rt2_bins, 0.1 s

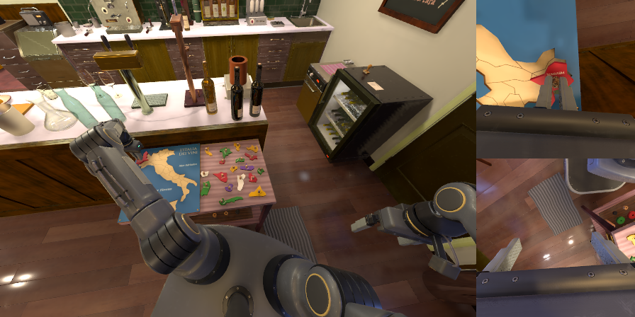R 236 -329 287, 0 0 -100, 0 100 0, 110. L 392 697 55, 0 0 -100, -18 98 0, 10. Base. Camera 42 22 767, 56 16 -81, 28 -96 0

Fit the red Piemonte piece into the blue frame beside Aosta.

0 128 128 128 128 128 128 0 128 128 127 128 128 128 241 128 128 128
